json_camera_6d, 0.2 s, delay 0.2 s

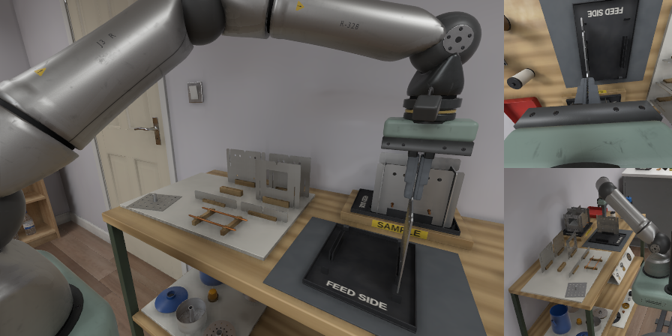R 276 39 388, 4 95 31, -83 -14 54, 2. Base. Camera 304, -2 -96 -29
{"arm": {"position": [0.276, 0.039, 0.388], "rotation": [-0.561, 0.281, -0.778, -0.827, -0.144, 0.544], "gripper": 0.002}, "base": [0.000, 0.000, 0.000]}

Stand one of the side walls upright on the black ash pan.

{"arm": {"position": [0.276, 0.048, 0.390], "rotation": [-0.561, 0.279, -0.779, -0.827, -0.144, 0.544], "gripper": 0.000}, "base": [0.000, 0.000, 0.000]}
